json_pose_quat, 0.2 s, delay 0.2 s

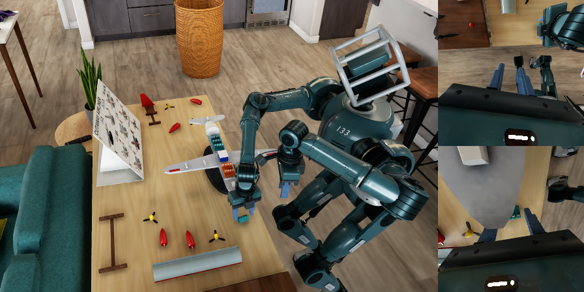R 472 91 33, 0 0 -100, -99 -16 0, 54. L 404 230 287, 1 0 -100, -26 -96 0, 29. Base. Camera 779 902 1069, -20 -75 -64, -97 25 1
{"right": {"position": [0.472, 0.091, 0.033], "rotation": [0.001, 0.760, -0.650, -0.001], "gripper": 0.054}, "left": {"position": [0.404, 0.230, 0.287], "rotation": [0.000, 0.991, -0.133, 0.005], "gripper": 0.029}, "base": [0.000, 0.000, 0.000]}

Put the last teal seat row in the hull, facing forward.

{"right": {"position": [0.472, 0.091, 0.017], "rotation": [0.001, 0.760, -0.650, 0.000]}, "left": {"position": [0.403, 0.230, 0.288]}}
